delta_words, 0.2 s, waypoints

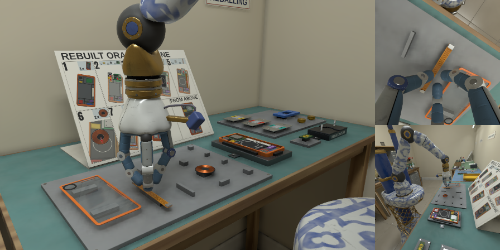R -70 225 470, 0 100 1, -77 1 -63, 14, tips 0 -16 147, 13 7 147, -13 7 146. Camera 265, 0 26 97, 100 0 0

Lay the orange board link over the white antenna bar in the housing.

R down 6 open 1t500500500i500500500m500500501
